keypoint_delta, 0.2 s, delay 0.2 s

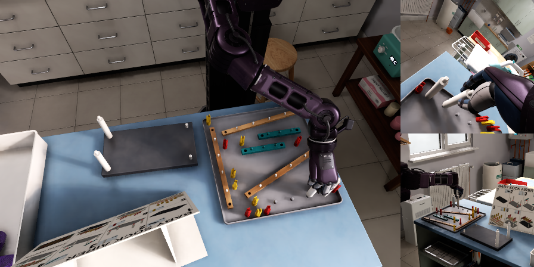R 293 701 284, 0 100 -3, 13 -3 -99, 11, tips 13 26 104, 20 50 105, 6 50 105, -8 34 52, -17 33 47. Base. Camera 809, -2 84 53, 100 3 0

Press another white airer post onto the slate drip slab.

R447435518501500490498501512t501511497i499494498m500495498r500500497l500500497 B500500500
